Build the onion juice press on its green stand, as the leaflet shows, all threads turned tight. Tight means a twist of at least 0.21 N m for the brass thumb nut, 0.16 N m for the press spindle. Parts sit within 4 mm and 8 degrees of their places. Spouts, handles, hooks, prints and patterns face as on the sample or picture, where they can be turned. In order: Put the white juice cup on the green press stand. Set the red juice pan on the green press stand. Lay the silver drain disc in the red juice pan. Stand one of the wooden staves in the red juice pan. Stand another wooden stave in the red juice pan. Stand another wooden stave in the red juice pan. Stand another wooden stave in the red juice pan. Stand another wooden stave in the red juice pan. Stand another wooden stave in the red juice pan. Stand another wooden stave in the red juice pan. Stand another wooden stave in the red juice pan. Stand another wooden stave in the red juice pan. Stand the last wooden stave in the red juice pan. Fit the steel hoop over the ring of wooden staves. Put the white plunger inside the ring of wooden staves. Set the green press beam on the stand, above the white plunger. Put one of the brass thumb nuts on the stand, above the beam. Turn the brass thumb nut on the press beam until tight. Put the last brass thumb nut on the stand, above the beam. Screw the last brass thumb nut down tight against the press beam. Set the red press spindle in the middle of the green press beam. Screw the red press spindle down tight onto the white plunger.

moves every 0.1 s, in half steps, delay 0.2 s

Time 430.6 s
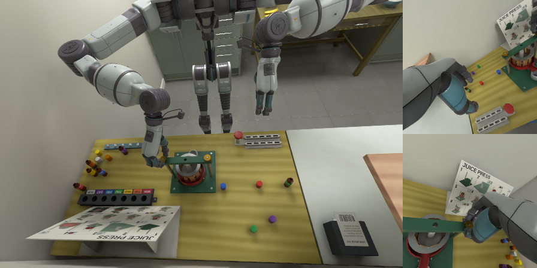C556 R435665337501600500433501426017t523539653i533580653m509574654e356600424 L537636376500600499503501600059t521482653i534402655m509402655e643577453

R502500492501602504500t500520493i499497499m500490495e592462432
R500500494501588504500t500508498i500499500m500496498e581436445
R498500493501572504500t501500500i501500500m500499500e567436460
R498500493501542502500t502500500i500501500m500499500e543452475
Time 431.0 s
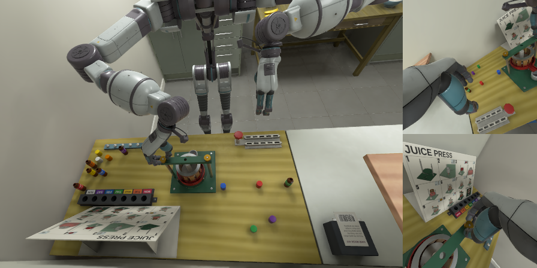C556 R435665336500600500401500486019t521538653i533579653m509575655e373595411 L538637376500600499503501600059t521482653i534402655m509402655e643577453

R497500495502512501500t503500500i500502500m500500499e519464491
R497500495500480500500t503500500m500500499e496462505
R497500495500454500500t503499500i500503501m500502500
R498502499500428500500t502494500i500508501m500508500e451472531
